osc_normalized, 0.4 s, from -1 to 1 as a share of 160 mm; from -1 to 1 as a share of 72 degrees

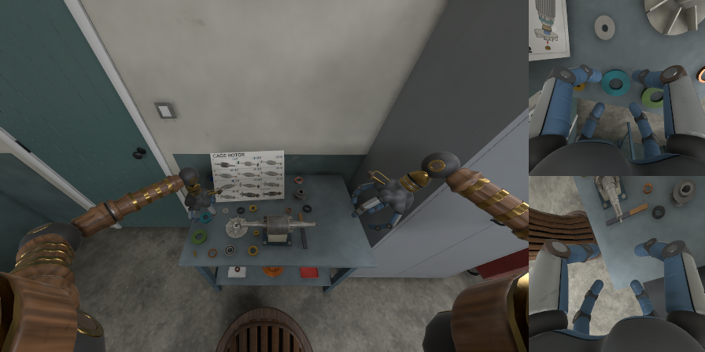R 497 -398 286, 0 42 -91, 38 -84 -39, 90, tips 0 -55 179, 55 0 179, 0 55 179, -54 0 179. L 639 325 63, 0 0 -100, -50 -86 0, 79, tips 0 50 179, 50 0 179, 0 -50 179, -49 0 179. Base. Head 0 46. Camera 116 -1 895, 69 0 -72, 0 -100 0

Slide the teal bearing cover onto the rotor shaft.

[0.003, -0.001, -0.001, 0.000, 0.000, 0.000, 0.08, 0.000, 0.000, 0.000, 0.000, 0.000, 0.000, 0.000, 0.000, 0.000, 0.000, 0.000, 0.000, 0.000, 0.026, -0.100, 0.000, 0.000, 0.000, 0.19, 0.000, 0.000, 0.000, 0.000, 0.000, 0.000, 0.000, 0.000, 0.000, 0.000, 0.000, 0.000, 0.000, 0.000, 0.000, 0.000, 0.000]
